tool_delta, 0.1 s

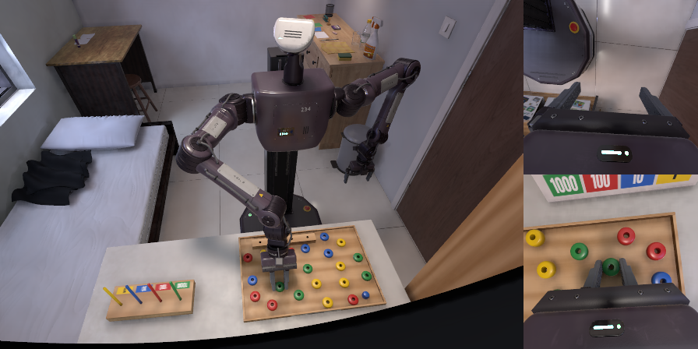R 47 913 378, 5 87 -50, -99 0 -11, 31. L 482 1053 991, -1 100 0, 99 0 12, 110. Base. Camera 1697, -1 71 70, 100 1 0

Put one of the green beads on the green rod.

R500500500500500500490 L500500500 B500500500
